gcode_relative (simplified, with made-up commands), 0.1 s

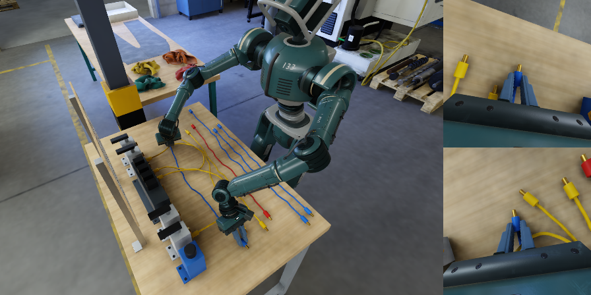R 529 -265 17, -11 -48 -87, -98 20 1, 14. L 531 344 15, -4 50 -86, 100 8 0, 14. Base. Camera 796 648 870, -38 -60 -70, -83 55 -2

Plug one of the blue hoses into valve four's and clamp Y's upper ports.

T1 G91 G1 X-1.5 Y0.0 Z3.5 A0.0 B0.0 C0.2 S0.0
T2 G91 G1 X-1.8 Y-0.2 Z3.5 A0.1 B-0.2 C-0.2 S0.5
